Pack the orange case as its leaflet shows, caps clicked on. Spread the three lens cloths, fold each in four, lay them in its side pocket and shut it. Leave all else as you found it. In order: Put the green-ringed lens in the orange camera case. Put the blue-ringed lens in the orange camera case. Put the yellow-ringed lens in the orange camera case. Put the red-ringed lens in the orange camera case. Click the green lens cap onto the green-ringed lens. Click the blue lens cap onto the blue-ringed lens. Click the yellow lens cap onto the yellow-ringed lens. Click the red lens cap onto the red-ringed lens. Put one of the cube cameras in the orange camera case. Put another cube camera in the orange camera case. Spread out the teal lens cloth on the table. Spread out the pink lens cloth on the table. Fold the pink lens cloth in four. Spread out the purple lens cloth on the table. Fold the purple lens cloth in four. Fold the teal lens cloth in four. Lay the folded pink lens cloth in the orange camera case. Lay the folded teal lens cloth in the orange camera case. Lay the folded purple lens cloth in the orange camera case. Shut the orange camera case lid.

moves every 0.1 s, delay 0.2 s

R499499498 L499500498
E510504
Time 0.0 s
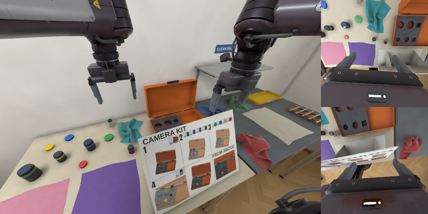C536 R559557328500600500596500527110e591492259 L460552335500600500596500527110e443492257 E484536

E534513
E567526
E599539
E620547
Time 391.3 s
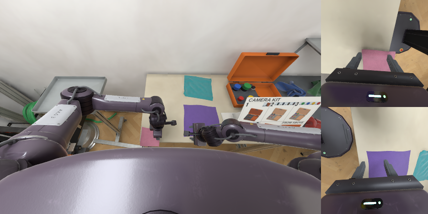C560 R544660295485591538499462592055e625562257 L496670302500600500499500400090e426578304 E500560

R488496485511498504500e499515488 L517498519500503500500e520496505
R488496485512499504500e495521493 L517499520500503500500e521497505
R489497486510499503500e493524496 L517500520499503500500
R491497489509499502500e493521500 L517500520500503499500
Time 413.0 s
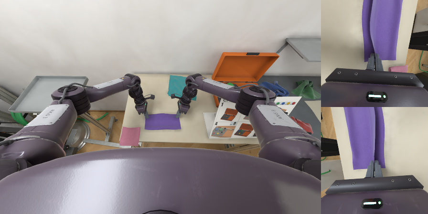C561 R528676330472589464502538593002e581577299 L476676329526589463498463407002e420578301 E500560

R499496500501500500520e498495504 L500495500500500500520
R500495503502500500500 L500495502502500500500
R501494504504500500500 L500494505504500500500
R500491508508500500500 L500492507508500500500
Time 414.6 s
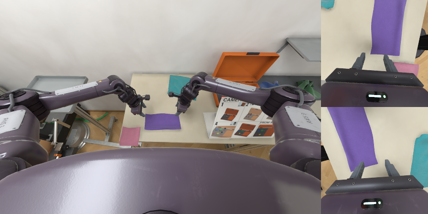C561 R526662335484599503519500598067e596571294 L471659330530595507499508400055e391569286 E500560

R493500490497514492500 L491493479506501498500
R493500491497514492500e477497514 L493495479506501498500
R493500490498515493500e479492514 L494497479507501498500
R492501490499516496500e485493510 L496498477509501498500
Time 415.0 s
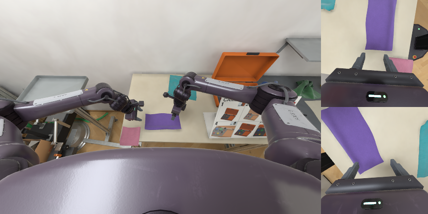C561 R522662331497600501540500592095e588572299 L467656322533593515499516401055e382567276 E500560

R491502488499516499500e490496506 L499498476509500498500
R490502488500516500500e490495506 L501499475509500499500
R491503488500517500500e492495505 L501499476509501499500
R491503489500517501500e494501502 L501500476509501498500
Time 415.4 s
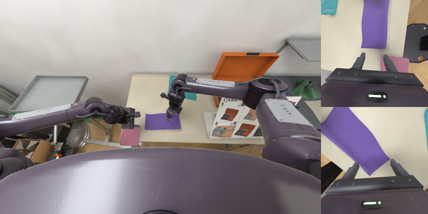C561 R518663326501600500561499579095e583569303 L466655312536589527499530404055e376565265 E500560

R490503489500517501500e493505501 L501500476509501498500
R490503488500516500500e491503502 L501499476509500498500
R490502488500516500500e490499504 L501499476510500498500
R490503489500517500500e491501503 L501499476510501498500
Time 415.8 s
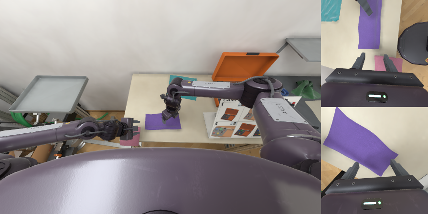C561 R514665322501600500580499560095e580570304 L466655301538584538499542409055e372563254 E500560

R491503489500517500500 L501498476509501498500
R491503489500516500500 L501498477509500498500
R491503489500516500500 L500499479509500499500
R490504488500517501500 L500499484507500499500
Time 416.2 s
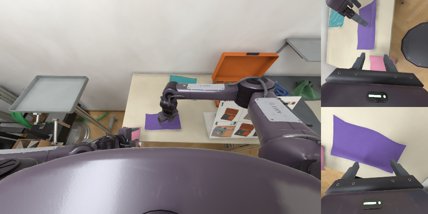C560 R509666317501600500593499538095e576572304 L466655291541577549499554416055e371563248 E500560

R490505489500517501500 L501499491505500499500
R491512491500516500500 L501500496
R493518494500515500500
R495516495500511500500
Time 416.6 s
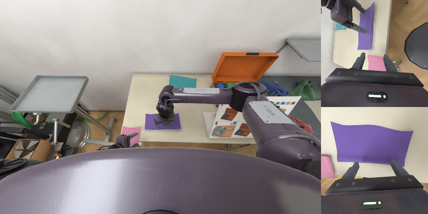C560 R504670313500600500599500513095e573577303 L465655286542573554500560420055e371565246 E500560

R497510497501506500500 L501499499
R499504498
R501501498500501500500
R501499499
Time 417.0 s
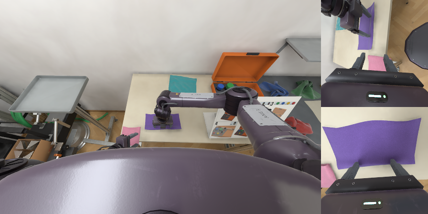C560 R503675312501600500600499502095e571580302 L465655286542573554500560420055e371565246 E500560

hold
hold
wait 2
R502500500 L502500499
hold
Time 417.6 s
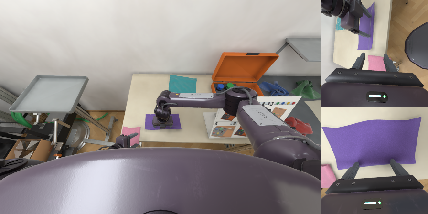C560 R503675312501600500600499501095e571581302 L465655286542573554500560420055e371565246 E500560

hold
L501499499
hold
R501500499
R501503499
R501505499
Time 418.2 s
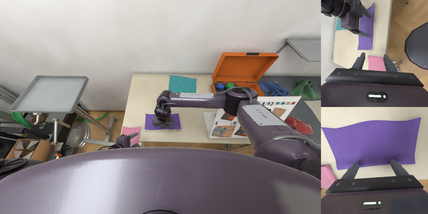C560 R503675312501600500600499501095e571581302 L466655286542573554500560420055e371566246 E500560

R500505499
R501503499
hold
hold
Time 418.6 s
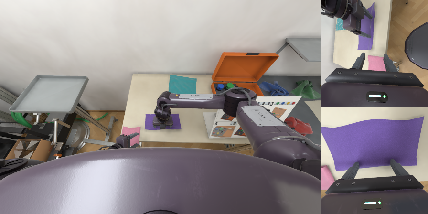C560 R503677312501600500600499501095e571581302 L466655286542573554500560420055e371566246 E500560

R501500500
hold
R500501499
R501501499500499501500
R502500499500498500500
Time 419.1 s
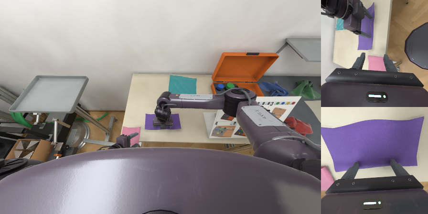C560 R503678312501600500600499501095e570582301 L465655286542573554500560420055e371566246 E500560

R502500499500497500500
R502501499500495500500
R504502499500492500500
R505502499500490500500
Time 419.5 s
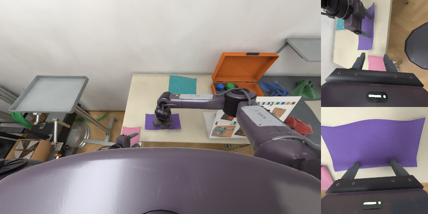C560 R503678312500600500600500505095e571581301 L465655286542573554500560420055e371566246 E500560

R506502499500488500500
R506502499500486500500
R507502499500486500500
R507502499500486500500
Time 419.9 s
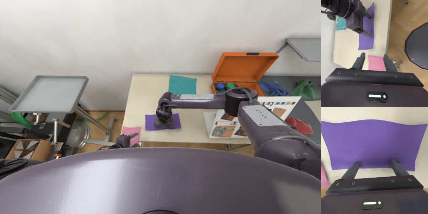C560 R505679312500600500598500521095e572580302 L466655286542573554500560420055e371566246 E500560

R507502499500486500500
R507502499500486500500
R507502500500485500500
R507502500500485500500
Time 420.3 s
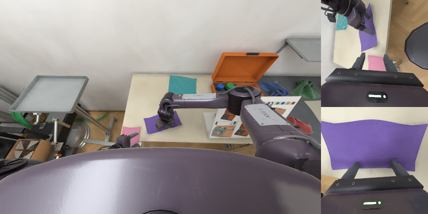C560 R507679312500600500591500542095e574578302 L466655287542573554500560420055e371566246 E500560

R506501499500486500500
R506501499500486500500
R506502499500485500500
R505502499501486500500
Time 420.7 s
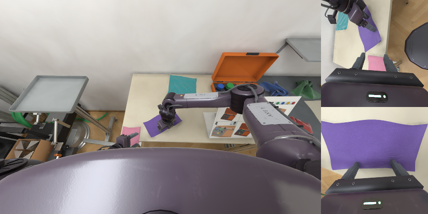C560 R509679313500600500580500561095e575577303 L466655287542573554500560420055e371566246 E500560

R505502499500486500500
R506502499500485500500
R505502500500485500500
R504502500500486500500
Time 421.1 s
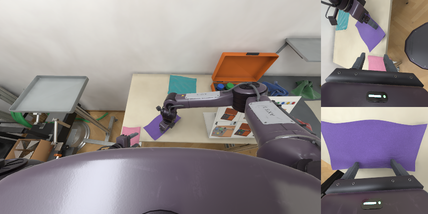C560 R511679313500600500564500577095e577575303 L466655287542573554500560420055e371566246 E500560

R504502499500486499500
R504502498500485500500
R503502498501485500500
R503502498501486500500
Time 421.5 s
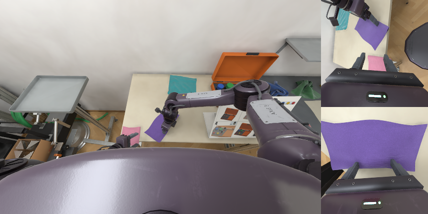C560 R512679313500600500546500589095e577573304 L465655287542573554500560420055e371566246 E500560

R503502498500486500500
R503501498500486499500
R502502498501486499500
R502502498501487500500
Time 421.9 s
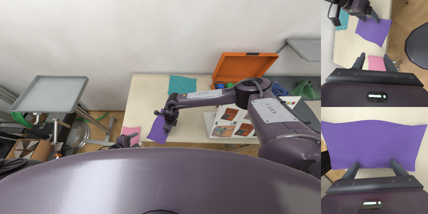C560 R513679313499600500526500597095e577571305 L465655287542573554500560420055e371566246 E500560

R502502498500488500500
R502502499501491500500
R501501499501493500500
R502502498
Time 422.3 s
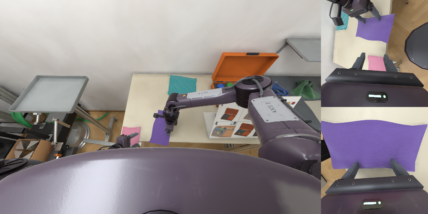C560 R513679312499600500508500600095e576570305 L465655287542573554500560420055e371566246 E500560

R501502498500498500500
hold
hold
hold
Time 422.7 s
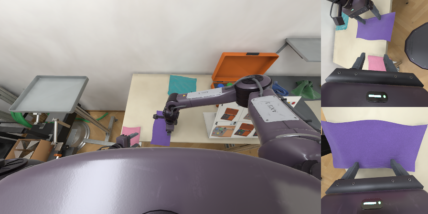C560 R513679312499600500502500600095e576570305 L465655287542573554500560420055e371566246 E500560

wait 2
R501501499501499500500
hold
R500501499500498499500
R499501500500496499500
R498501501501494500500
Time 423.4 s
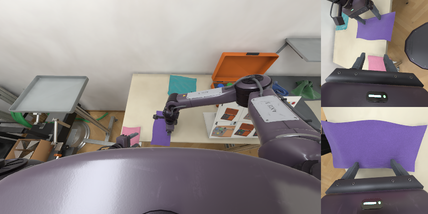C560 R513679312500600500500500600095e575570306 L465655286542573554500560420055e371566246 E500560

R498502501501494500500
R498501501500495500500
R499501501
R500501500501499500500
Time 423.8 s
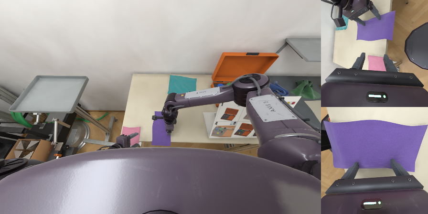C560 R512679313500600500492500600095e574569306 L465655287542573554500560420055e371566246 E500560

R500501500501499500500
hold
hold
hold
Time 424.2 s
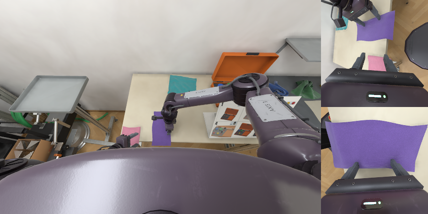C560 R511679313500600500490500600095e573569306 L465655287542573554500560420055e371566246 E500560

R501498499501500501490 L502500499
R501493499501500501490 L503501498501500501500
R501487499501500501490 L505503497503500501500
R501483496503500501490 L507504496504500500500
R501487491507500504470 L509505495505500500500
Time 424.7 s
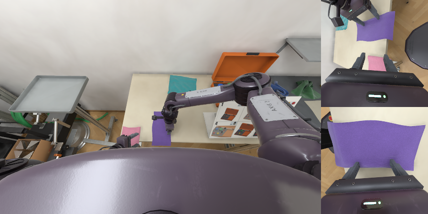C560 R511676313499600501490499599085e575568306 L466656286541572556499562421055e372568247 E500560

R501493486511500507500 L511507494507500500500e510524508
R502496483513499508500 L512507493507500500500
R501496483513499509500 L511507494507500500500
R501497484513499509500 L511508494507500500500
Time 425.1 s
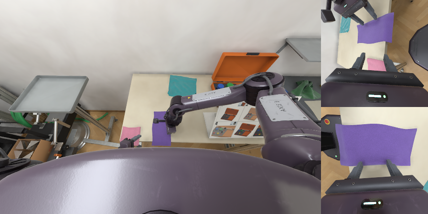C560 R512672308490598516490483598057e584567303 L471659284542567562499568427055e376578249 E500560

R500496483513499509500 L511508494506500500500
R500496483513499509500 L510507494506500500500
R501496484512499508500e518501489 L510507495506500500500
R500495485511500508500e506500496 L509506495506500500500
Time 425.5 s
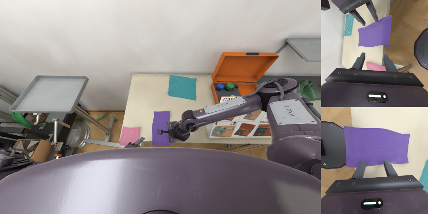C560 R511670301477591535492463593055e593568298 L475662282542560568499575434055e381588249 E500560

R499495487510500507500e498502501 L508506496505500501500
R499496489510499507500e502513494 L507506496504500501500
R499496489510499507500e511530478 L507505496505500500500
R501495488510500507500e512538470 L508505495505500500500
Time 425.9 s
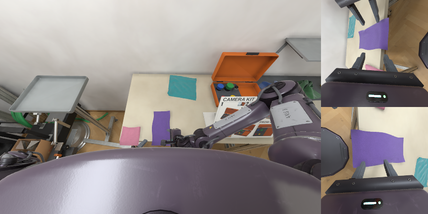C560 R511669294468582547496449586055e595571296 L478665280542555572499580440055e386595248 E500560

R503496487512500507500e505539471 L509506494505500500500e511514490
R503498486515500506500e496540472 L510506494506500500500e511514484
R502501485516500504500e491541470 L509507494506500500500e513513483
R501504483516500501500e490540466 L508509495506500500500e513512486
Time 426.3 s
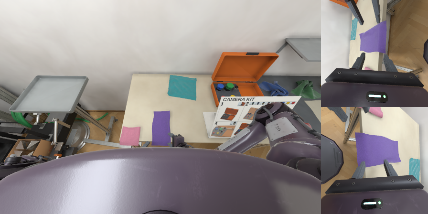C560 R512668289461570560501435576055e597587283 L482668278542548577499585447055e391601244 E500560

R501505482517500500500e495536456 L507510497506500500500e513512488
R502505482517501501500e504530443 L506511499506500500500e513510490
R504507483516501500500e506523440 L504512500506500500500e511509490
R504511486516500499500e500518448 L502513502505500500500e510508490
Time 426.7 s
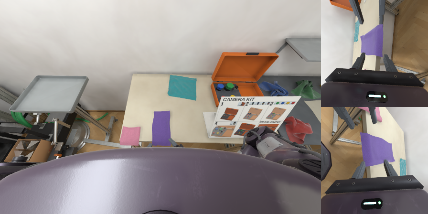C560 R513670281460553575502419558055e596603264 L486673277542541581499590455055e397606238 E500560

R502514492514500500500e494514459 L501513503504500500500e509506493
R501518499511500500500e490511472 L500511504504500500500e508505494
R500518504507500500500e490508482 L500508503503500500500e506504494
R500513504504500500500e493505489 L499506501e503502494
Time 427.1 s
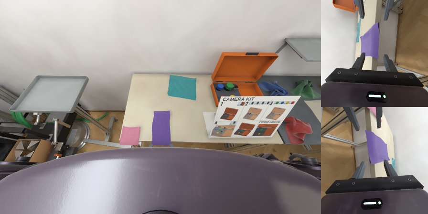C560 R514676278461536585501408540055e594610246 L486678279542535584499593462055e401609235 E500560

R500507502502500500500e496503493 L500503500501500500500e502501495
R500503500 L500501500
hold
hold
